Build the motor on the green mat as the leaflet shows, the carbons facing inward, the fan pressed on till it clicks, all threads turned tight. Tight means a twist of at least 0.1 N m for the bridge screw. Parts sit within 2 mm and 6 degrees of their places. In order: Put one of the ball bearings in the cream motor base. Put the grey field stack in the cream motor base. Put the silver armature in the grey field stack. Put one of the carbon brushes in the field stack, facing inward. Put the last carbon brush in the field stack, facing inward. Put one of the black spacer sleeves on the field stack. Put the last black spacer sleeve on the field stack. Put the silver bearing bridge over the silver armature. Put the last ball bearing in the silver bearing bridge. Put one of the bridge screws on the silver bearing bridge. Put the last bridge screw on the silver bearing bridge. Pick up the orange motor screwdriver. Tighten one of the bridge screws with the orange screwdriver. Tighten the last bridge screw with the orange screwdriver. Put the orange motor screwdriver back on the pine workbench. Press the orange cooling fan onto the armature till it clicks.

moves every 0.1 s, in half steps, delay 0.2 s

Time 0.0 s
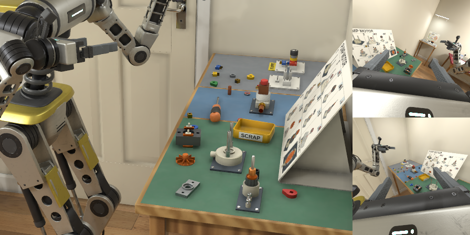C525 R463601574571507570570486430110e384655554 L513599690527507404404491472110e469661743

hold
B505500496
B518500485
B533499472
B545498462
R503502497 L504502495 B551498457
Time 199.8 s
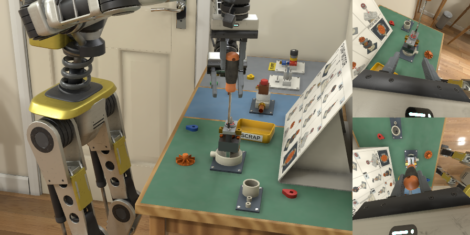C525 R542619584500600501400500502032e478566550 L543651617500561421400499499060e538593728

R503512500501494498500
R503510500501488498500
R503502500
R503494500501496498500
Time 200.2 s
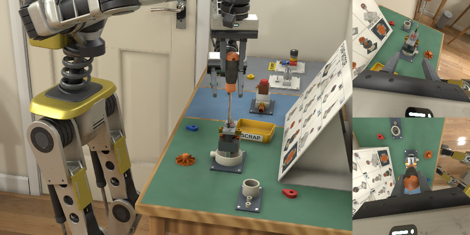C525 R542619584500600501400500498032e478566550 L543651617500561421400499499060e538593728

R501484498
R498480499500492500500
R500486500500454500500
R502496501500412500500
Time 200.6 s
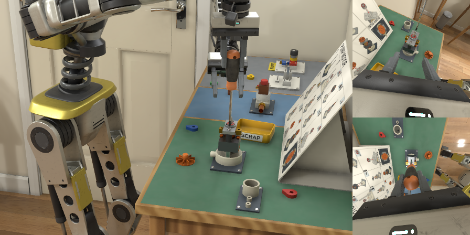C525 R542616583500600501401501489032e477566550 L543651617500561421400499499060e538593728

R502500501500394500500
R502500501498390499500
R500500503498390499500
R500502503500390500500
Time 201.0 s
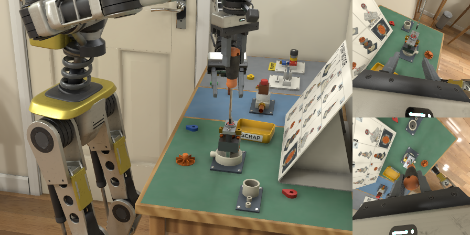C525 R542616584500600501439501421032e478568550 L543651617500561421400499499060e538593728

R502500501500390500500
R500500500498390499500
R499500502498390499500
R500498500500390500500
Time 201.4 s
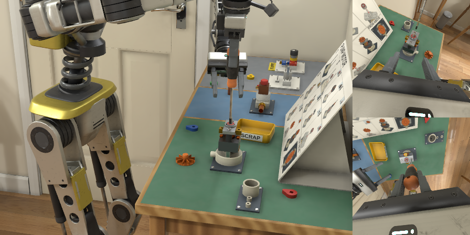C525 R542616584500600500519500402032e480571550 L543651617500561421400499499060e538593728

R500500500500390500500
R499500502500390500500e498500499
R497500500500390500500
R499498502498390499500
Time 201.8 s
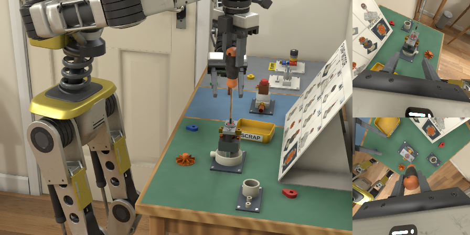C525 R542616584500600500580500440032e480572550 L543651617500561421400499499060e538593728

R500500500498390499500
R498500499500390500500
R498500499499390502500
R499500502499390502500
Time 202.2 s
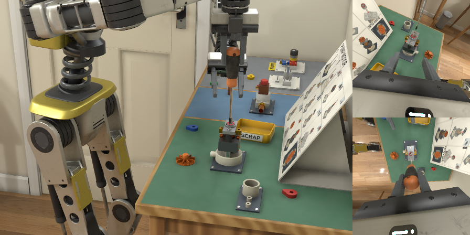C525 R542616584501600500598499520032e480574549 L543651617500561421400499499060e538593728

R499500502500390500500
R498500499500390500500
R500500497500396500500
R500500500500410500500
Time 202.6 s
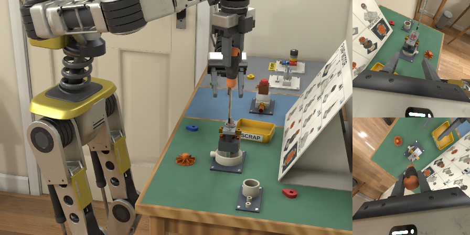C525 R542616584501600500542500591032e480576549 L543651617500561421400499499060e538593728

R500500500500440500500
R500500500498470499500
R500500500498488499500
R500498500500496500500
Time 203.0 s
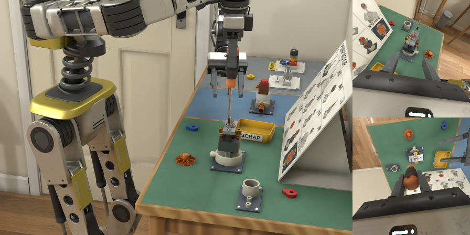C525 R542616584501600500504500600032e480577548 L543651617500561421400499499060e538593728

hold
R500500500
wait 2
R500502500500496500500
R500506500500492500500
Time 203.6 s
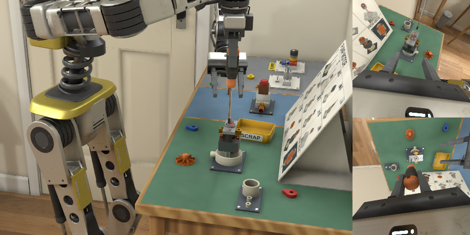C525 R542616584501600500503500600032e480577548 L543651617500561421400499499060e538593728

R499508502500492500500
R499508502500492500500
R500510500
R500514500
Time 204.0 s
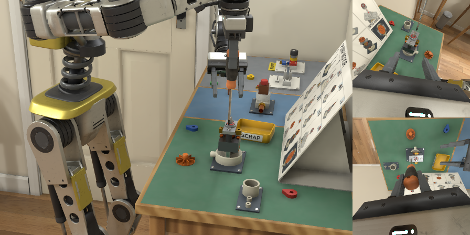C525 R542618584501600500498500600032e480578548 L543651617500561421400499499060e538593728

R500514500
R500514500500508500500
R500514500500548500500
R502516501502592501500e500498500
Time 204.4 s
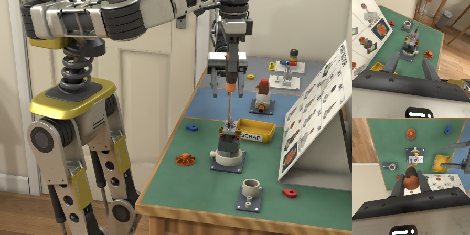C525 R542619584502600500497500600032e480579548 L543651617501561421400499499060e538593728

R503516500502610501500e497492500
R502516501502614501500e499494502
R500516500502616501500e498500499
R500516500502614501500e500500500
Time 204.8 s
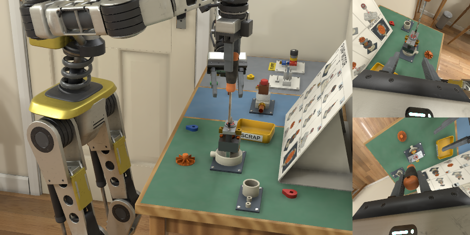C525 R542619584502600499560500580032e480577548 L543651617500561421400499499060e538593728

R500516500502614501500e502500501
R502516501500616503500
R503516500502616504500
R501516498503614503500
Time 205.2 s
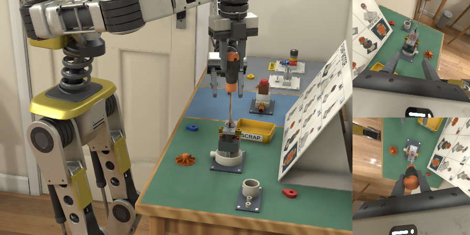C525 R542619584501600498600499495032e480575549 L543651617501561421400499499060e538593728

R500516500502614501500
R500516500502614501500
R500516500503614503500
R500516500503616503500
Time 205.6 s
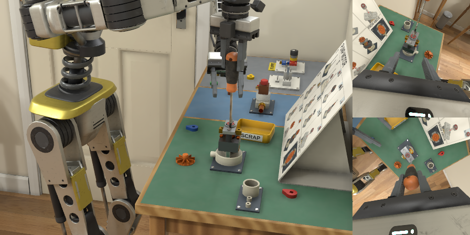C525 R542619584500600498569498428032e480574550 L543651617501561421400499499060e538593728

R500516500503616503500
R499516502503614503500
R499516502504614501500
R499516502504614501500e495492496
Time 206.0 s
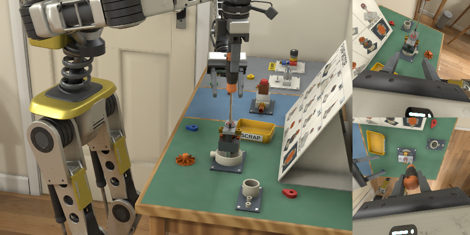C525 R542619584499600499489499401032e480573550 L543651617501561421400499499060e538593728

R500516500504614501500
R500516503504614501500
R500516503502616501500
R500514503502608501500
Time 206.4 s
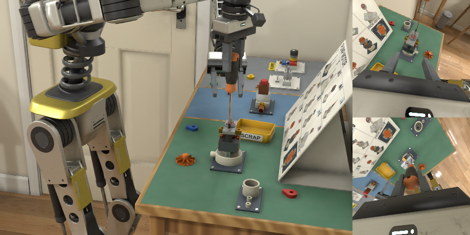C525 R542619584500600500412500453032e479570550 L543651617501561421400499499060e538593728

R500514500503566500500
R500514500503524500500
hold
hold
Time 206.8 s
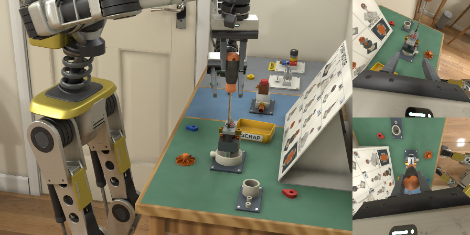C525 R542619584500600501400500502032e478568550 L543651617501561421400499499060e538593728

R502510501502496501500
R502504501502492501500
R500500500502492501500
R500498500501486498500
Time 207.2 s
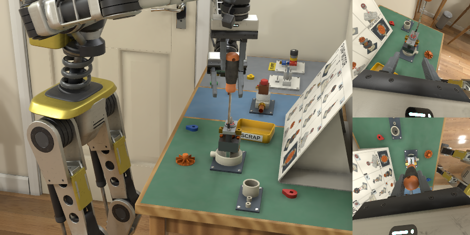C525 R542619584500600501400500500032e478568550 L543651617500561421400499499060e538593728

R500496500501448498500
R502498501500408500500
R502500501500392500500
R502500501500390500500
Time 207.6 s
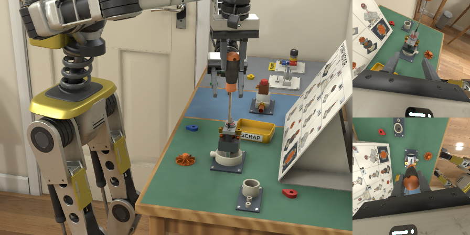C525 R542619584500600502404500472032e479570549 L543651617500561421400499499060e538593728

R502498501500388500500
R502500501498388499500
R500500500498388499500
R499500502500388500500
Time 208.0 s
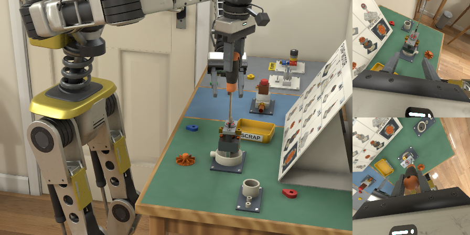C525 R542619584498600501458500409032e480572550 L543651617500561421400499499060e538593728

R499500502500388500500
R499500502500388500500
R499500502500388500500e500500500
R500500500500388500500
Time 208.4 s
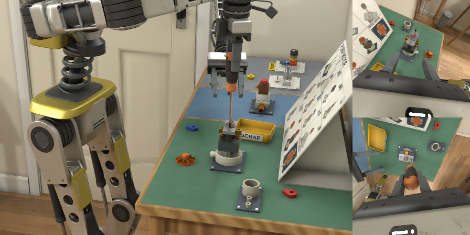C525 R542619584499600499541500409032e480575550 L543651617500561421400499499060e538593728

R500498500500390500500
R499500502500390500500
R499500502500388500500
R498500499500388500500
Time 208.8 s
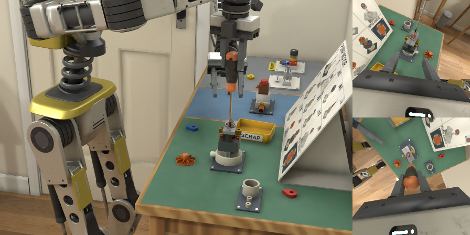C525 R542619584500600499598499481032e480575549 L543651617500561421400499499060e538593728

R498500499500388500500
R499500502500388500500
R500500500500388500500
R498500499500388500500
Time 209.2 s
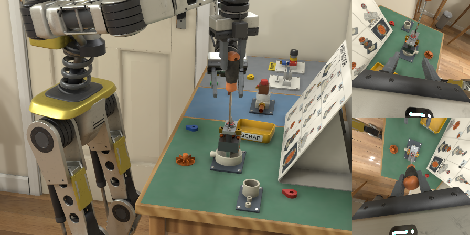C525 R542619584501600500578499562032e480578548 L543651617500561421400499499060e538593728

R500500497500388500500
R500500497500396500500
R500502500500436500500
R500506500498478499500
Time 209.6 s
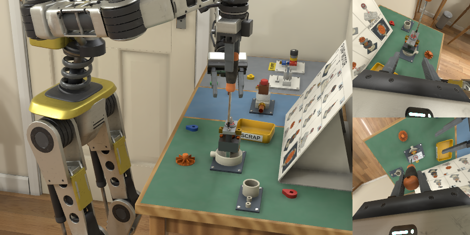C525 R542619584501600501507499600032e480579548 L543651617500561421400499499060e538593728

R500508500
R500510500500508500500
R500510500500548500500
R500510500499592502500e497492500
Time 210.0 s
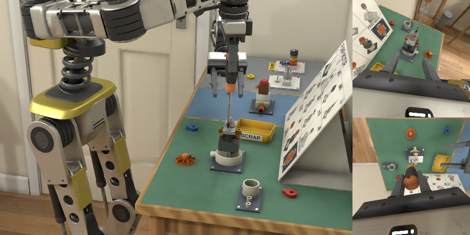C525 R542619584502600501499499600032e480580548 L543651617501561421400499499060e538593728

R502510501500612503500
R500512500500616503500
R500512500500616503500
R500512500500614503500
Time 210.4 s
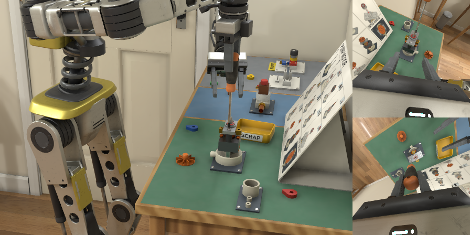C525 R542619584502600499568499573032e480578548 L543651617500561421400499499060e538593728

R500510500500614503500
R500510500500616503500
R500510500502616501500
R499510502502616501500
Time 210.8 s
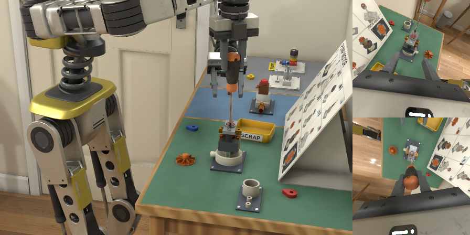C525 R542620584501600498600499506032e480577549 L543651617500561421400499499060e538593728

R499510502503616503500
R499510502503616503500e500492503
R499510502503616503500e499492502
R499510502503614503500e502498501
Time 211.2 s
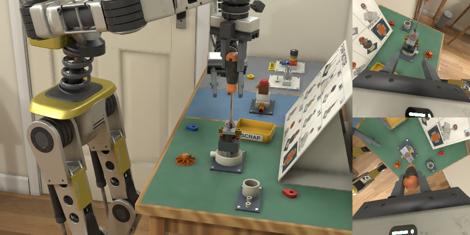C525 R542620584500600498561498421032e480575549 L543651617500561421400499499060e538593728

R499510502503614503500e498500499
R499512502504616501500e497496497
R499510502504616501500
R500510503504616501500
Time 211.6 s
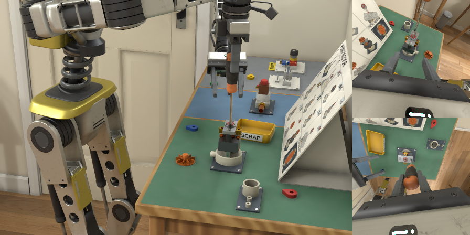C525 R542620584499600499490499401032e480573550 L543651617501561421400499499060e538593728

R500510503504616501500
R500510503503616500500
R500510503503616500500
R500510503503608500500
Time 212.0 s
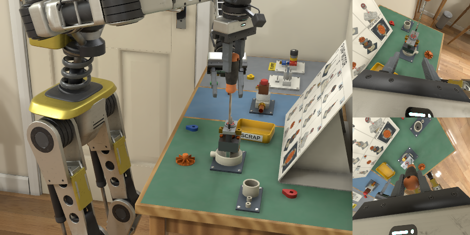C525 R542620583499600500412499453032e479571550 L543651617500561421400499499060e538593728

R502510501503566500500
R502510501503524500500
hold
hold
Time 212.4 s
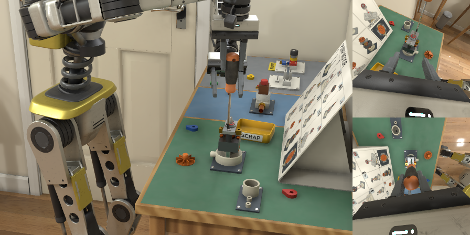C525 R542620584499600501400499501032e479570549 L543651617500561421400499499060e538593728

R502508501501498498500
R502504501501494498500
R502500501501492498500
R502498501501486498500
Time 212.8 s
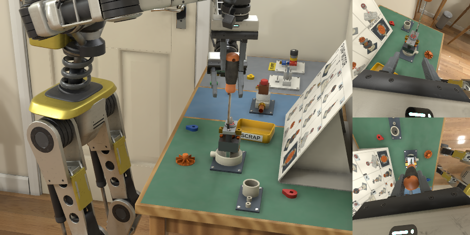C525 R542620584499600501400499501032e478570549 L543651617500561421400499499060e538593728

R500496500500450500500
R500498500500410500500
R502500501500392500500
R502500501500388500500
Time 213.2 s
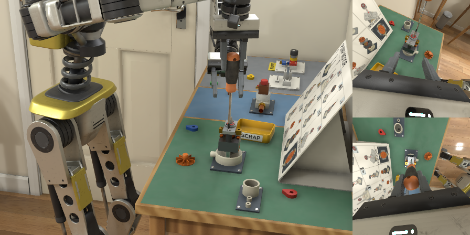C525 R542619584499600501407500462032e479571549 L543651617500561421400499499060e538593728

R502498501500388500500
R502500501500388500500e505504504
R500500503500388500500
R499500502500388500500
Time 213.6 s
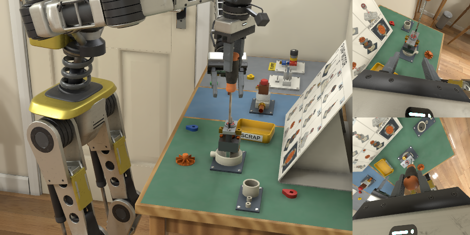C525 R542619584498600501468500405032e480573550 L543651617500561421400499499060e538593728

R500500500500388500500
R500500500500388500500
R499500502501388498500
R499500502501388498500
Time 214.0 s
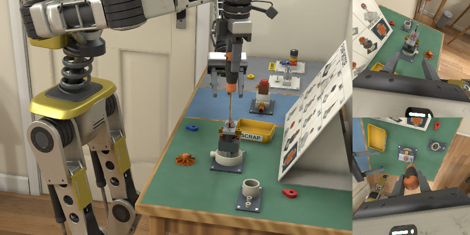C525 R542619584499600499541500409032e481575550 L543651617500561421400499499060e538593728

R499498502500388500500
R499500502500388500500
R499500502500388500500
R498500499500388500500
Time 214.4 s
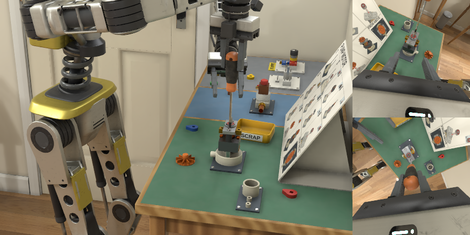C525 R542619585500600499598500482032e481577549 L543651617500561421400499499060e538593728

R498500499500388500500
R498500499500388500500e495498496
R498500499500388500500
R500498500500390500500
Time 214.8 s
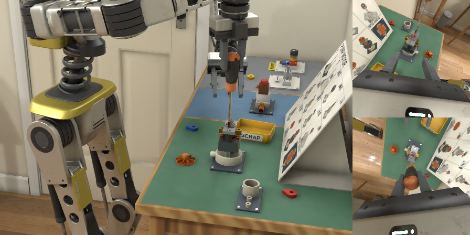C525 R542619584501600500578500562032e480578548 L543651617500561421400499499060e538593728

R500500500500390500500
R500502497498396499500
R500502497500434500500
R500504500
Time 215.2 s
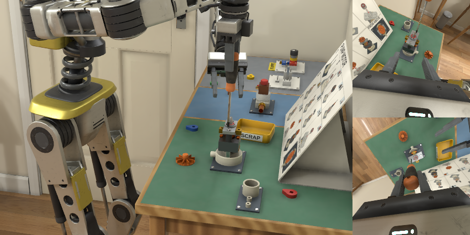C525 R542620584501600500507500600032e480579548 L543651617500561421400499499060e538593728

R500508503
R499510502500508500500
R500510500500548500500
R502510501500592500500
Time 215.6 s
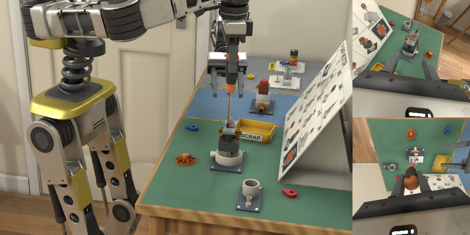C525 R542620584501600500499500600032e480579548 L543651617501561421400499499060e538593728

R502510501500610500500
R502510501500614500500
R500510500502616501500
R501510498502608501500
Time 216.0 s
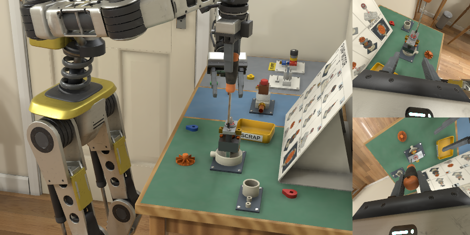C525 R542620584502600499560500580032e480578548 L543651617501561421400499499060e538593728

R500510500502568501500
R500510500500526500500
hold
hold
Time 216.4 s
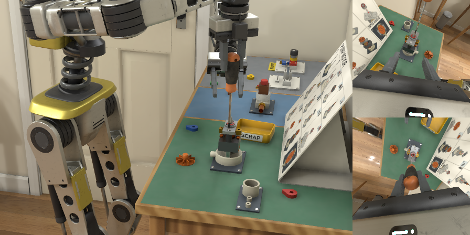C525 R542620584501600499595499531032e480578548 L543651617500561421400499499060e538593728

R503510500500528503500
R503510500500554503500
R500510500500562500500
R500510500500562500500
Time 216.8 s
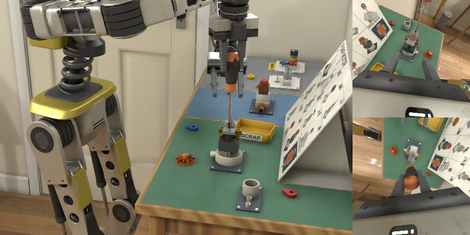C525 R542620584500600499599500517032e481578549 L543651617500561421400499499060e538593728

R501510498500564500500e502496501
R503510500500560500500e500496500
R501510498500546500500e500498500
R500510500500532500500
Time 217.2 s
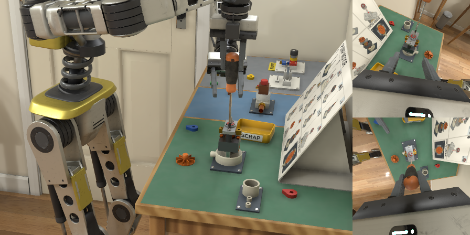C525 R542620584500600499596500471032e481577549 L543651617501561421400499499060e538593728

R500510500499524502500
R501510498499522502500
R501510498500522500500
R501510498500522500500
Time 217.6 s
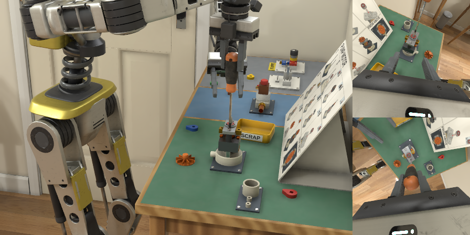C525 R542620585500600499587500450032e481576549 L543651617500561421400499499060e538593728

R501510498500522500500
R501510498500522500500
R501510498500522500500
R501510498499522502500
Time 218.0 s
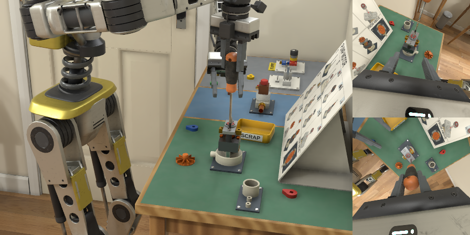C525 R542620584500600499578500437032e481576549 L543651617500561421400499499060e538593728

R501510498499522502500
R500512497500526500500
R500512497500540500500
R501512498499554502500
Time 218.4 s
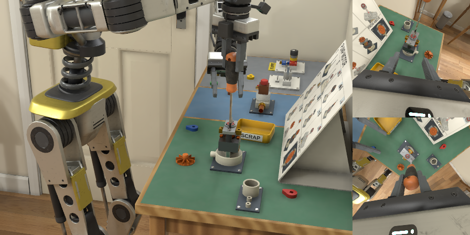C525 R542620584499600499567500426032e481576549 L543651617501561421400499499060e538593728

R501512498499562502500
R500512497499562502500
R500512497500546500500
R500512497500530500500
